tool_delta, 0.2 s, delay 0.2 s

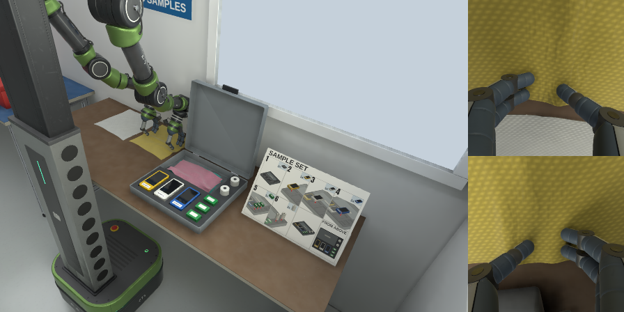R -227 965 1381, 1 100 2, 58 -2 81, 32, tips 0 -23 144, 12 26 146, -12 25 146. L -384 965 1496, 1 100 2, -58 2 -81, 29, tips 0 21 144, 12 -22 146, -12 -27 146. Base. Camera 982, 5 59 81, 100 -9 0

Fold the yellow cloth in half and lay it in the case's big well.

R500498503500500500490t500506499i500493499m500494499 L500503502499500500501t500500501i500500500m500502500 B500500500
